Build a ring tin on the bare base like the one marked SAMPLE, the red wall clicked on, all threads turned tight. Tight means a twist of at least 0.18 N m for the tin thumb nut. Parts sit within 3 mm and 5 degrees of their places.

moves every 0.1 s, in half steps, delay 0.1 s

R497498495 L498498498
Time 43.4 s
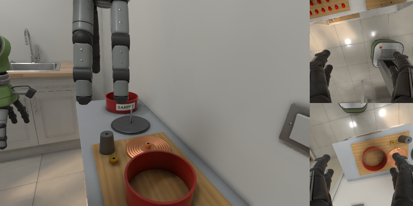C522 R482516311500600500477500597126t518426647i518574647m482574647r482426647e427471260 L392578368500600500522500403126t518574647i518426647m482426647r482574647e350539308

B501502500
B503507501
B507514502
B511522503
B514529504
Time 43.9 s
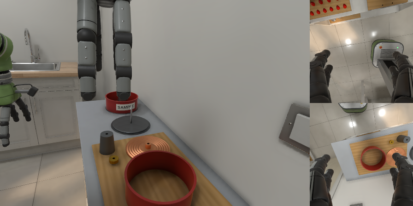C522 R483516315500600500477500597126t518426647i518574647m482574647r482426647e428471263 L392578371500600501523501403126t518574647i518426647m482426647r482574647e350539311

B517535505
B519540505
B522546506
B524550507
B525553507
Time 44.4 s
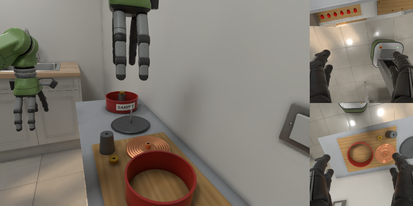C522 R487516341500600500475500597126t518426647i518574647m482574647r482426647e432471286 L395578396500600500525500403126t518574647i518426647m482426647r482574647e354539332

B526556507
B528558508
B528559508
B528559508
B528559508
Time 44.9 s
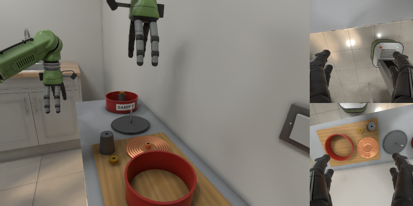C522 R491516380500600500472500596126t518426647i518574647m482574647r482426647e438471321 L398578432500600500527500404126t518574647i518426647m482426647r482574647e358539366

B527557508
B526555508
B524551507
B523547506
R496498491 B520542505
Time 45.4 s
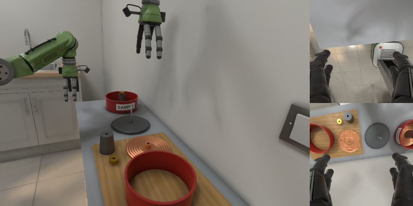C522 R494516416500600500469500595126t518426647i518574647m482574647r482426647e442471357 L399578465500600500530500405126t518574647i518426647m482426647r482574647e362539399

B517536505
B514530504
B512524504
B508517503
B505509501
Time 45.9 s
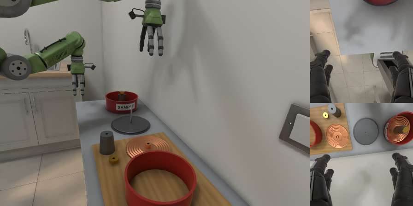C522 R495516437500600500468500595126t518426647i518574647m482574647r482426647e445471379 L400578485500600500532500405126t518574647i518426647m482426647r482574647e363539419

hold
hold
hold
hold
hold
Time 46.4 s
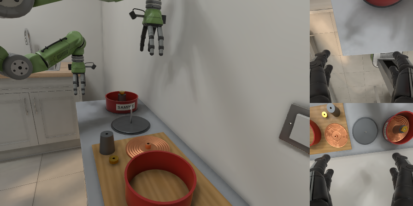C522 R496516437500600500468500595126t518426647i518574647m482574647r482426647e445471381 L400578485500600500532500405126t518574647i518426647m482426647r482574647e364539421

hold
hold
hold
hold
R498510483t500502500i500499500m500499500r500501500 L508492508t500498500i500502500m500502500r500498500
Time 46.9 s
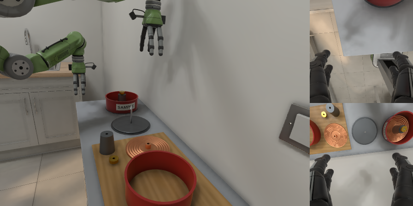C522 R495516438500600500468500595126t518426647i518574647m482574647r482426647e445471382 L400578486500600500532500405126t518574647i518426647m482426647r482574647e364539422

R499526475500498498500t500507500i500493500m500493500r500507500e499546487 L521486523500502500500t500493500i500507500m500507500r500493500e520482529
R503552460501496496500t500512500i500488500m500488500r500512500 L542478522503510507500t500488500i500512500m500512500r500488500e529468535
R506568446503494495500t500511500i500489500m500489500r500511500 L557476513505522513500t500489500i500511500m500511500r500489500e538466533
R508580436503494495500t500509499i500489499m500489499r500510499 L548480497508544527500t500491500i500511500m500511500r500489500
R507582434501494494500t500506500i500489500m500489500r500511500 L530486484513564540500t500494500i500511500m500511500r500489500
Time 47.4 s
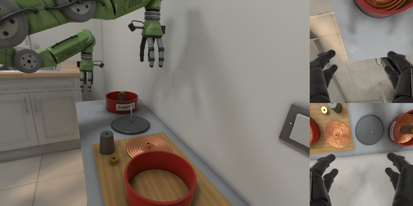C522 R497528430503600502465499594107t518438647i518562647m482562647r482438647e444485376 L410574491492600502520504402107t518562647i518438647m482438647r482562647e369534428

R505584431501494494500t500505500i500489500m500489500r500511500 L519492478516572547500t500495500i500511500m500511500r500489500e529500490
R505586431501494494500t500505500i500488500m500488500r500512500 L516494475514574548500t500495500i500511500m500511500r500489500e520500482
R507586434501494494500t500506500i500489500m500489500r500511500 L517496471514574548500t500494500i500511500m500511500r500489500e512504474
R506586436501494494500t500508500i500489500m500489500r500511500e495548476 L517498469514574546500t500493500i500511500m500511500r500489500e503512470
R508584438501494494500t500509500i500488500m500488500r500512500e489518475 L516496467514574546500t500492500i500512500m500512500r500488500e493522468
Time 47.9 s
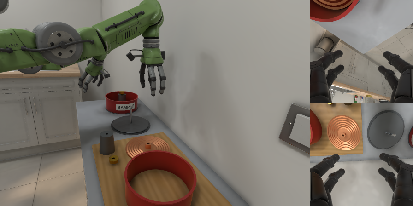C522 R500551412509600504459500591082t518447647i518545647m482545647r482455647e439510363 L415573485461587531451509413083t518553647i518454647m482454647r482546647e376533425

R506584436504496493500t500509500i500488500m500488500r500512500e486508472 L517496463514574548500t500491500i500512500m500512500r500488500e483532467
R505586433506496493500t500509500i500488500m500488500r500512500 L514500458514574548500t500491500i500512500m500512500r500488500
R504584435506494491500t500509500i500489500m500489500r500511500 L514498458514574548500t500491500i500512500m500512500r500488500
R504586446504494493500t500511500i500495500m500495500r500505500 L512498456514574548500t500490500i500505500m500505500r500495500
R505584458501496494500t500512500i500495500m500495500r500505500 L512498456514576548500t500488500i500506500m500506500r500494500
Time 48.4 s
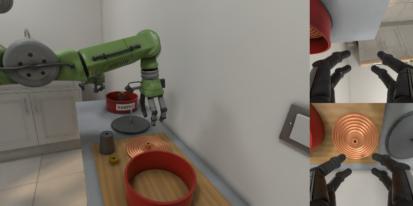C522 R503574396514599508455499589051t518461647i518529647m482529647r482471647e431520349 L419571477463562569408484465052t518539647i518471647m482471647r482529647e369541417

R502566474t500508500i500499500m500499500r500501500 L512500456514576548500t500488500i500504500m500504500r500496500
R500542490t500511497i500480494m500480494r500520494 L512500458514574548500t500495499i500508498m500508498r500492498
R498520498t500502500i500499500m500499500r500501500 L510498457514574548500t500481493i500530488m500530488r500470488
Rt500508498i500490497m500490497r500511497 L509498459514574548500t500496500i500501500m500501500r500499500
Rt500499501i500509502m500509502r500492502e500498500 L509498459514574548500t500485496i500516494m500516494r500484494e421504521
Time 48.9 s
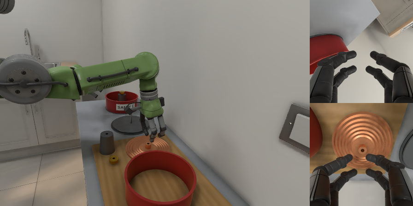C522 R504587392515598508454500589028t518474646i518519645m482519645r482481645e429529345 L424570465497543590421443524016t518520644i518489642m482489642r482511642e351545414

Re507546506 L510496457514574548500t500506503i500485505m500485505r500515505e422514527
Ri500507502m500507502 L512496458514576548500i500489503m500489503r500511503
Rt500499501 L511496459514576546500
Re507548506 L511496461516574549500e427504524
L511496461516574549500
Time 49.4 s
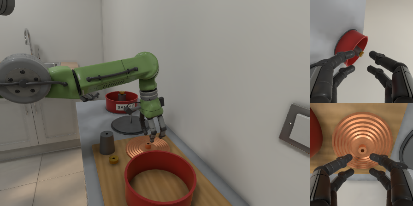C522 R503587392515598508454500589035t518474646i518525647m482525647r482475646e429528345 L429570454541540582482416551030t518524646i518478646m482478646r482522646e331543421

L513494460514576548500
L513494460514576548500
L513492460514576548500
L513492462512574548500
L517490463512574546500
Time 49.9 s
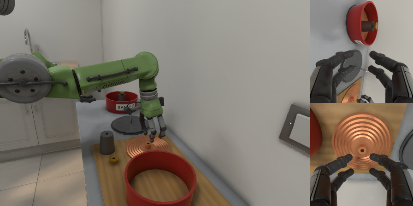C522 R503587392516598508454500589035t518474647i518525647m482525647r482475646e429528345 L433569443565558549551419527032t518524646i518476646m482476646r482524646e316540418

L519492463511570541500
L515494471509556533500
L509494479505538524500
L502496490501520513500
hold
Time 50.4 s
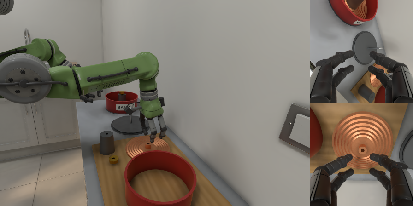C522 R504587392516598508454500589035t518474647i518525647m482525647r482475646e429528345 L437568435563575523578438489032t518524646i518476646m482476646r482524646e324540408

Re505550503 Le518558504
hold
Re505542503 Le517560506
hold
hold
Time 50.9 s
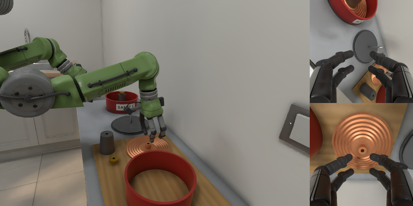C522 R503587392516598508454500589035t518474647i518525647m482525647r482475646e429537345 L437568435563575521578438488032t518524646i518476646m482476646r482524646e325540407

hold
hold
hold
L497500497
R497498497 L497500497
hold
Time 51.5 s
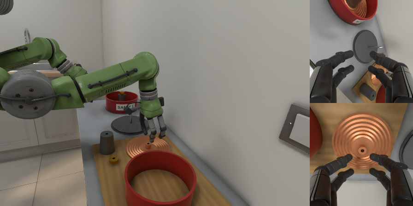C522 R503587392516598508454500589035t518474647i518525647m482525647r482475646e430538345 L437568435563575521578438488032t518524646i518476646m482476646r482524646e324540407

R498498500
R498498500
hold
R498506500
R499518504
R501530506
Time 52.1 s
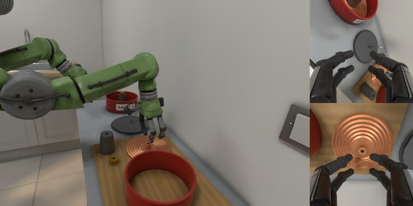C522 R503588392515598508454500589035t518474647i518525647m482525647r482475646e429538345 L437568435563575521578438488032t518524646i518476646m482476646r482524646e324540407

R501540504500498500500
R500540502
R498530500
R498516500
hold
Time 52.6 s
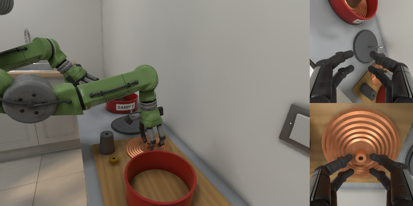C522 R503597393515599508453500588035t518474647i518525647m482525647r482475646e430540346 L437568435563575521578438488032t518524646i518476646m482476646r482524646e324540407

R498500498
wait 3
Rt500503500i500497500m500497500r500502500
Rt500509500i500491500m500491500r500508500
R498498498500502500500t500512500i500488500m500488500r500511500
Rt500511500i500489500m500489500r500511500
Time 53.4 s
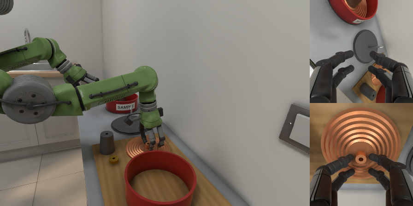C522 R503597393515598508453500588026t518480647i518521647m482521647r482479646e429541345 L437568435563575521578438488032t518524646i518476646m482476646r482524646e324540407

Rt500506498i500491497m500491497r500508498
R498500500t500512494i500482491m500485492r500515493
Rt500517491i500474486m500479488r500520489
Ri500476488m500484491
R498488502t500519491i500474488m500486493r500514493
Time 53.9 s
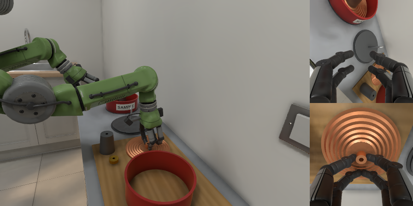C522 R503598393515599508454500589016t518484646i518516646m482505641r482494642e429541345 L437568435563575521578438488032t518524646i518476646m482476646r482524646e324540407

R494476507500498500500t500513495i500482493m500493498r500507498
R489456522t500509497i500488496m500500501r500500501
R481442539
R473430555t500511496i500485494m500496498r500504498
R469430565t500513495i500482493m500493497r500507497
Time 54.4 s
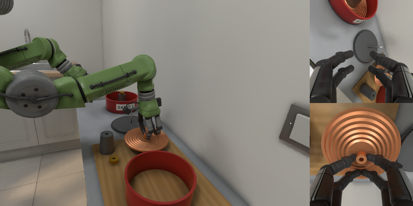C522 R501588399515598508453500588017t519484647i518517646m482506643r482493643e429538348 L437568435563575521578438488032t518524646i518476646m482476646r482524646e324540407

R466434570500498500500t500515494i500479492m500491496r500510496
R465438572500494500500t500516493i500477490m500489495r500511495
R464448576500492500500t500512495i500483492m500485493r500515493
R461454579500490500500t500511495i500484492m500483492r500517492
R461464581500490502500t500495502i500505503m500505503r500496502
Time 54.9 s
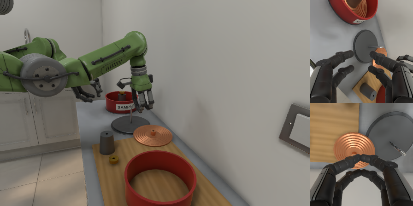C522 R491572419515598509449500586000t519494643i518505642m482505642r482494643e430530359 L437568435563575521578438488032t518524646i518476646m482476646r482524646e324540407

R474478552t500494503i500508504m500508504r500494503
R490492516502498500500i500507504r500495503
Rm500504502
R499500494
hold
